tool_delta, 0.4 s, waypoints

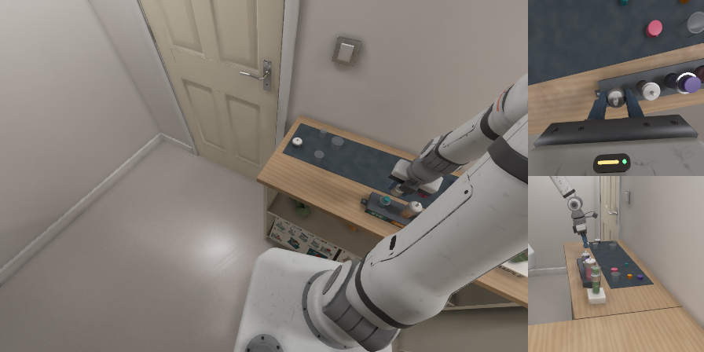R 432 583 346, 13 97 18, 81 0 -59, 33. Base. Camera 1568, 0 83 56, 100 0 0

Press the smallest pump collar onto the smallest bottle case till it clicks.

R484493515499500504490 B500500500
